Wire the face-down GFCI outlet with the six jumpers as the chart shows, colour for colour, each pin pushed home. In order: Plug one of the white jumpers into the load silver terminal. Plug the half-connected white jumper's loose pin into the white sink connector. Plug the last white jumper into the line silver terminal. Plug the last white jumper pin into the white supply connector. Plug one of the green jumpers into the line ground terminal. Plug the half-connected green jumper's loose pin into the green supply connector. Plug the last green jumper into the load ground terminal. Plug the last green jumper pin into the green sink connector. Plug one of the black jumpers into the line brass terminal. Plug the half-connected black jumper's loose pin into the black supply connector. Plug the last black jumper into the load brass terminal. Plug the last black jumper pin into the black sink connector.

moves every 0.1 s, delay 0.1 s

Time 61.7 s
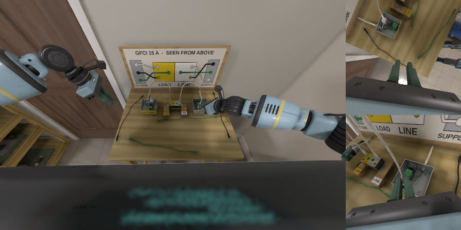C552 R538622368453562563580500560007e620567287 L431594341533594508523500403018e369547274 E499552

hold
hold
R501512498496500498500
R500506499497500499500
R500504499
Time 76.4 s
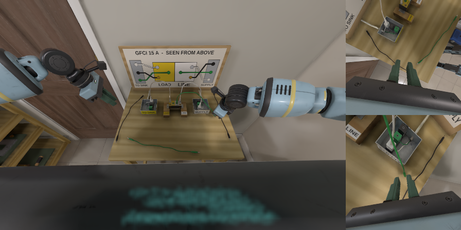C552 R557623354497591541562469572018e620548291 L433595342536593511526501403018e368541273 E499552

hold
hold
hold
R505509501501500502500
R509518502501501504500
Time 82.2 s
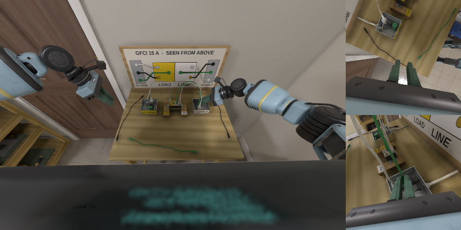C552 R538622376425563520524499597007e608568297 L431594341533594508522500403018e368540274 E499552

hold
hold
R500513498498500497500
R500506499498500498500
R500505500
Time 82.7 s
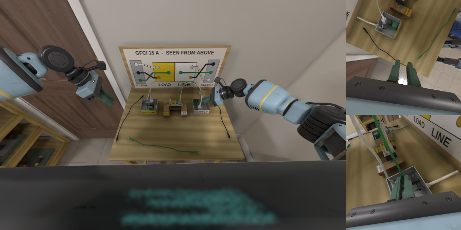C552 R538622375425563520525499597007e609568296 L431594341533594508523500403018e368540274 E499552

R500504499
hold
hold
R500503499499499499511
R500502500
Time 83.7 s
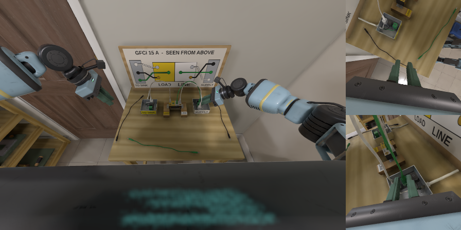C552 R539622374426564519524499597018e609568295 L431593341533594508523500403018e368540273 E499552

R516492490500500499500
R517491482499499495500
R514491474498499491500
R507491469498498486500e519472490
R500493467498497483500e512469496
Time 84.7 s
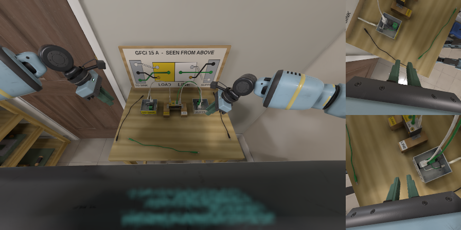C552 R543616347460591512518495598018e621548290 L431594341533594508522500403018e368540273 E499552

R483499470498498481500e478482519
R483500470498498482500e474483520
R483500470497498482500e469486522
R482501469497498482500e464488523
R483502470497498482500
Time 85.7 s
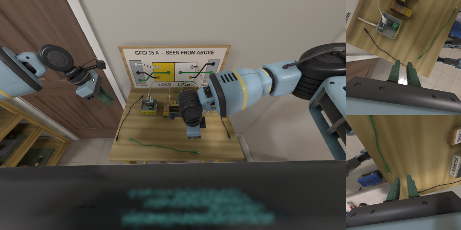C552 R525618313528596504505494600018e584536311 L431594341533594508522500403018e368540273 E499552

R484516473497497482500e443512506
R488519478497498482500e445516502
R492519485498498482500
R496517492498498485500
R498511497498498490500
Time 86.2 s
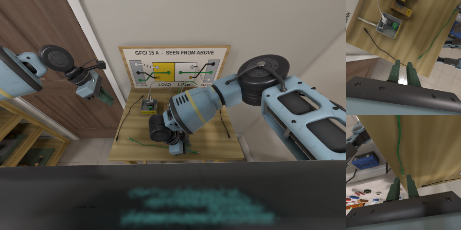C552 R519627302559581502500498600018e554544313 L431594341533594508523500403018e368540273 E499552

R500505499499499495500
R501501500500500498500
hold
hold
R510505500500503500500
R520509500500506500500
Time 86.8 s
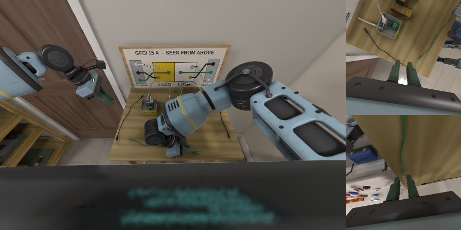C552 R519629302564577502499499600018e549548312 L431594341533594508523500403018e368540273 E499552

R520513500500507500500
R514515500500507500500
R507513500
R503509500
hold
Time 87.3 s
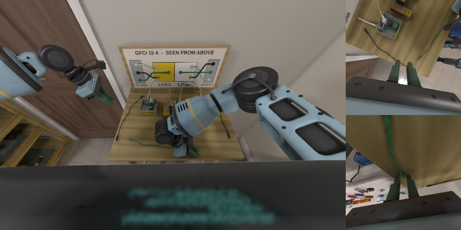C552 R527636302564577495509499600018e555552313 L431594341533594508523500403018e368540273 E499552

hold
hold
R500501500500500500482
hold
hold
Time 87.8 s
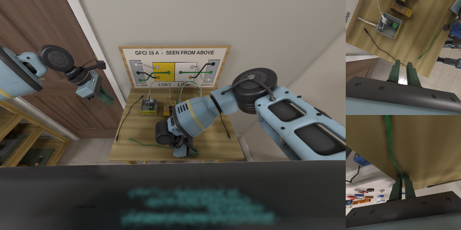C552 R527636302564576495509499600008e555552313 L431594341533594508523500403018e368540273 E499552

hold
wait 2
R500496501504499503500
R500491501508497507500
R500483502511496510500e513475503
R498477503513496511500
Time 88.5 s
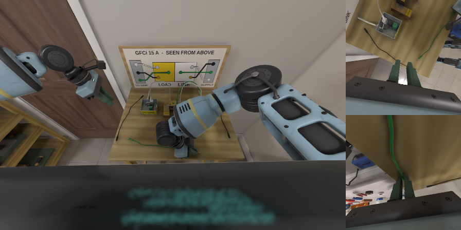C552 R527634302561580501507493600007e557549313 L431594341533594508522500403018e368540273 E499552

R497475505514497512500
R496476508514497512500
R495480513513498513500
R493483517513499513500
R491487520513500513500
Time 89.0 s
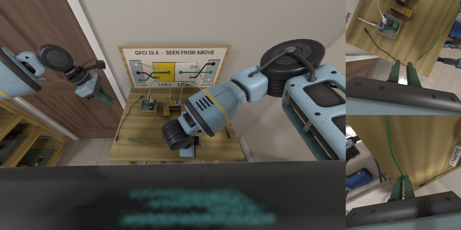C552 R525622306540588525506470595007e566535313 L431594341533594508523500403018e368540273 E499552

R490491522513500513500
R490494523513500514500
R490494523513501514500
R490495524512502515500e513500497
R490496524511503515500
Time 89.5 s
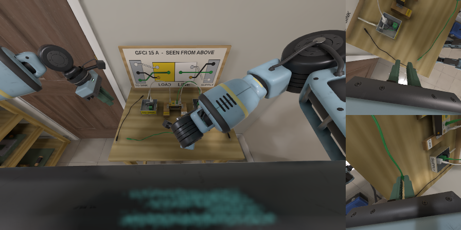C552 R520617317518587546516451586007e574532312 L431594341533594508523500403018e368540273 E499552

R491497523511504515500
R491497523510505515500
R490496524510506515500
R490496524510506515500
R490496522509507515500
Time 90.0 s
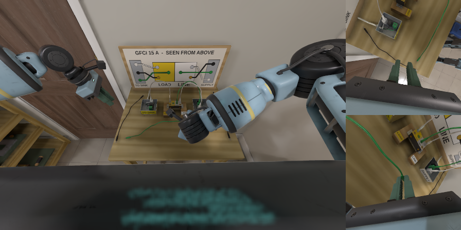C552 R514615330499578562538443573007e581536311 L431594341533594508522500403018e368540273 E499552

R490495523508507516500e507511499
R490495523506508516500
R490495522505509516500
R490494522505510515500
R489494522504510515500
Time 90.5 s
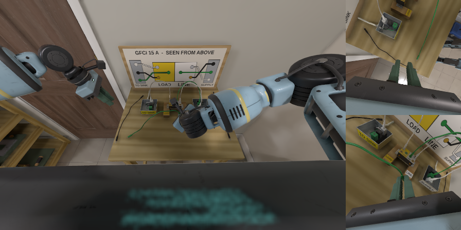C552 R508612342487567573564450558007e584543311 L431594341533594508523500403018e368540273 E499552

R489494522503510515500
R490495522502511515500e496510500
R490495523501512515500e494509501 L500500500
R490495523500512515500e493510501
R492499523498512514500
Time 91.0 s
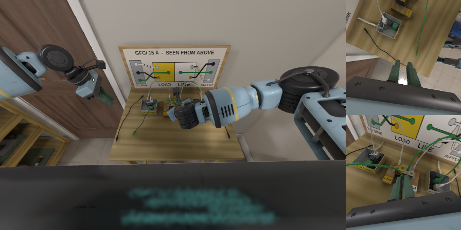C552 R502609355485560579586469540007e583550311 L431594341533594508523500403018e368540273 E499552

R493498524497513513500
R496501524496513512500
R497503523496513512500
R498506518496511510500
R499506513496508507500e493505501
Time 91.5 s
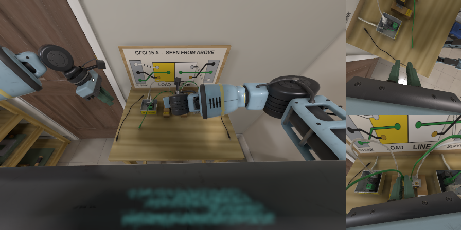C552 R499609368489561578598494519007e578556311 L431594341533594508523500403018e368540273 E499552

R500506507e496502500
R500504503500501501500e498501500
R500502501
hold
hold
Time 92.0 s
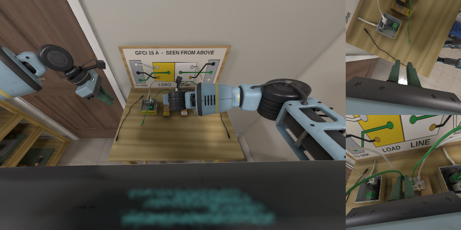C552 R498611372490563577599501511007e576558311 L431594341533594508523500403018e368540273 E499552

hold
R501507500
R502513499
R501514499
R500512500
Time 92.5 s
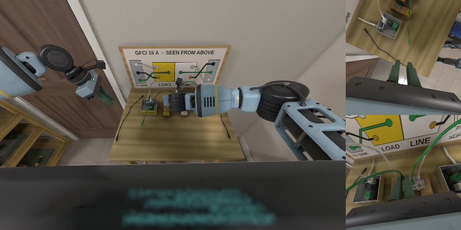C552 R499614372491563577599501511007e576560311 L431594341533594508523500403018e368540273 E499552

R500510500
R500508499499500500500
R500505500
R500503500
hold
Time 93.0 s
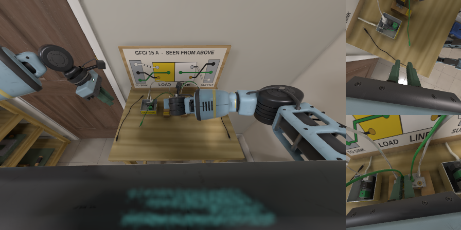C552 R499619372491564576599501511007e575563310 L431594341533594508523500403018e368540273 E499552

hold
R500502500
hold
R500502500
R500506500
R500511500
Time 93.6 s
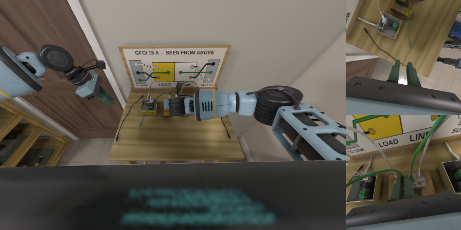C552 R499619372490564577599501511007e575563310 L431594341533594508523500403018e368540273 E499552

R501514499498500500500
R501516499497500500500e497503500
R502519498496500499500
R502519498495500499500
R502518498
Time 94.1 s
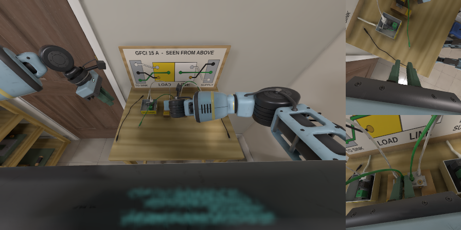C552 R499622372490563577599501511007e574564311 L431594341533594508523500403018e368540274 E499552

hold
hold
hold
R501511499496500499500
R500504500497500499500
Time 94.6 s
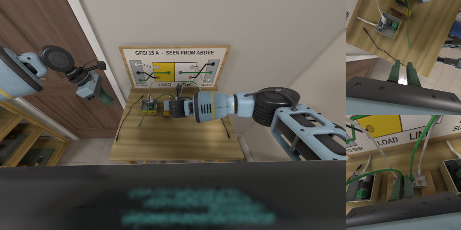C552 R499622373490563577599501511007e574564311 L431594341533594508522500403018e368540274 E499552

R500503500498500500500
hold
hold
hold
R500500500500500500500
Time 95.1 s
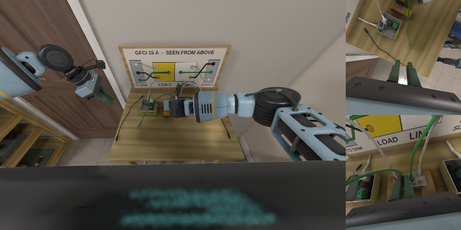C552 R499621372491563577599501511007e575564310 L431593341533594508523500403018e368540273 E499552

hold
hold
hold
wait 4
R500500500500500500510
R500501500499500500506 L503504499500496501500
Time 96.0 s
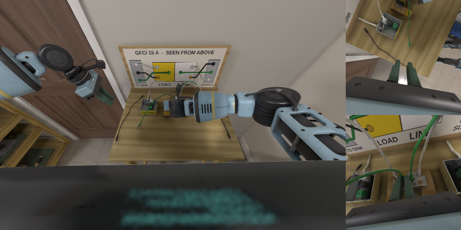C552 R499621372491563577599501511007e575564310 L431593341533594508523500403018e368540273 E499552

L508508498500491502500
R500503499 L514513497501487503500
L519517496502484504500
R501501496 L521519496502483504500
R503500491 L522520496502483504500
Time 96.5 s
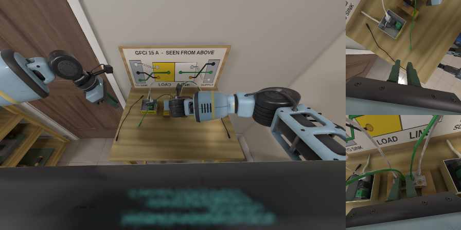C552 R499622372491564576599501511013e575564310 L437600339525595516543504410018e370541276 E499552

R508498484 L521521496502483504500
R514496479 L520522496501483504500
R522493478498495498500e529490496 L518522496501484504500
R529490478497490497500e539482493 L518523496502483504500e518505519
R533488480495486496500e546477489 L516524496502483504500
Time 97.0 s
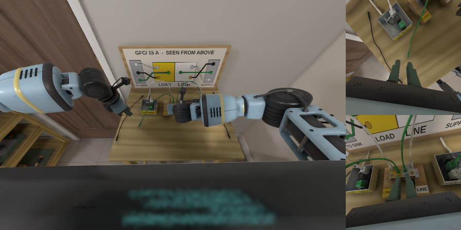C552 R507619362488565575599499516013e588560308 L448611337511596525567511427018e378544285 E499552

R535488482494484495500e547475485 L514525497501483504500
R537488485494482494500e547472481 L510525497501483504500
R537487488494482494500 L507521499502484504500
R537486489493482494500 L503515499502486504500
R538487489493482494500 L501510499501489503500
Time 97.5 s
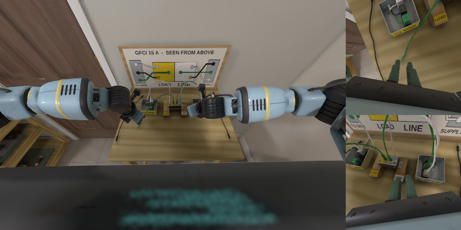C552 R524613353475573563590494543013e608549300 L454622336496596529584519449018e387549292 E499552

R538487490493482495500 L500504500
R538487491493482494500e527471473
R538486492494482494500e521474475 L500500500500500500500
R539486492494482494500e520481474
R539487492493482495500e517488476
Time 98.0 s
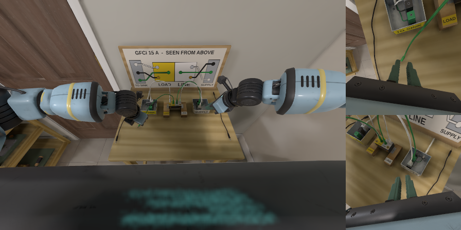C552 R545605348465583544570491571013e625534285 L454625336491595530588522458018e389551294 E499552

R538486493493482495500e515495479
R537486493493482494500e512500483 L500501500
R537487493494481494500e509501486
R534486494494481495500e505498491
R529490494493482495500
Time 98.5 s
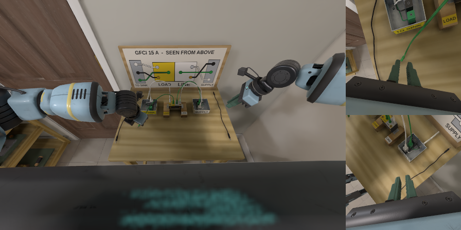C552 R566597345463590523542495591013e633531274 L454625336491595530588522458018e389550294 E499552

R520493496495485495500
R512494498497489496500
R505498499498494498500
R501500500
hold
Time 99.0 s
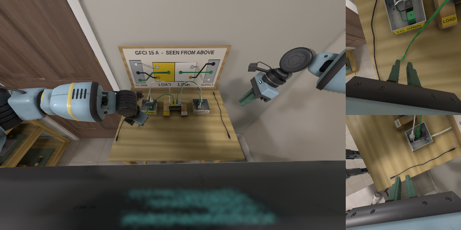C552 R575594343466594507519500598013e633531274 L454625336491595530588522458018e390551294 E499552

hold
L496510499497503503500
L493519499494506505500
L494522502494507506500
L497519505495507505500
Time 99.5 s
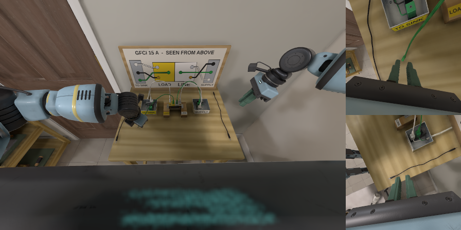C552 R575594343466594507519500598013e633531274 L452630336488596525584523451018e391552295 E499552

L500513505497505503500
L501507504
L501503503
hold
hold
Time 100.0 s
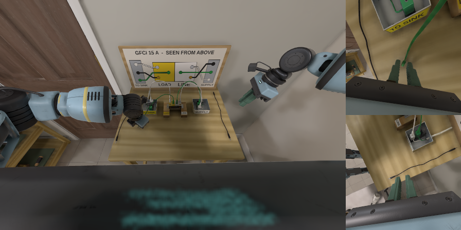C552 R575594343466594507519500598013e633531274 L452635338485596522580524446018e394554297 E499552

hold
L500499500500500500482
hold
L500500500
hold
hold
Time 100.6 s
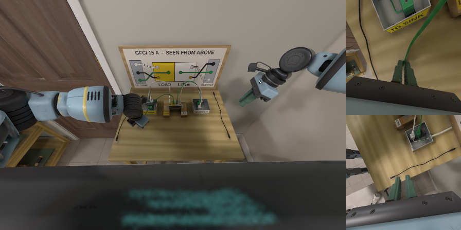C552 R575594343466594507519500598013e633531274 L452635338485596522580525446007e394554297 E499552

hold
L500494500502501497500
L500486500505503493500e484492491
L500476502508504489500e475488485
L501470504509505486500e472489481
L503468510509506485500
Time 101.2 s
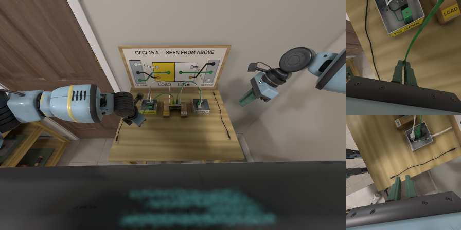C552 R575594343466594507519500598013e633531274 L453628338498595531581520444007e388551293 E499552

L504470515509506486500
L505475522509506486500
L507482527509506486500
L510489531510506485500
L513493532510506485500
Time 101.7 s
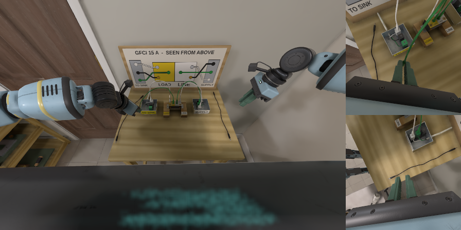C552 R575594343466594507519500598013e633531274 L456614349527585545578508438007e378549284 E499552

L516497530510506486500e503509501
L518500526509505486500e506510504
L517504520508504488500
L514508514506503491500
L509507508
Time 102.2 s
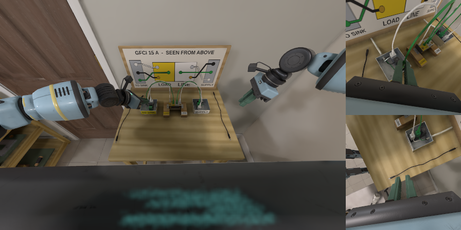C552 R575594343466594507519500598013e633531274 L464615364551566554572500431007e380556285 E499552

L504506504501501499500
L501504501
hold
hold
hold
L500506500
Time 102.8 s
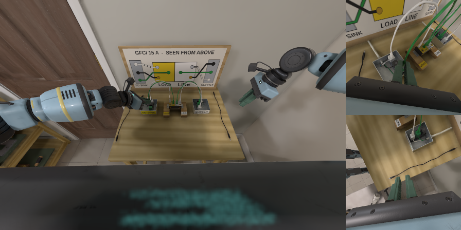C552 R575594343466594507519500598013e633531274 L466617365553565555572500430007e381558286 E499552

L499511499
L499513499
L500512500
L500510501
L500507501
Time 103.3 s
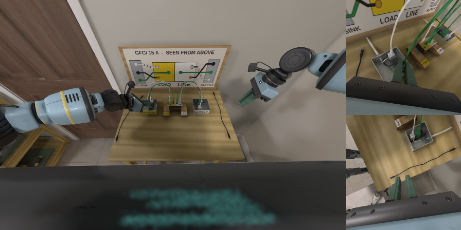C552 R575594343466594507519500598013e633531274 L465622365553565554572500430007e382561286 E499552

L500505500
L500505499
hold
L501503501500500500500
hold
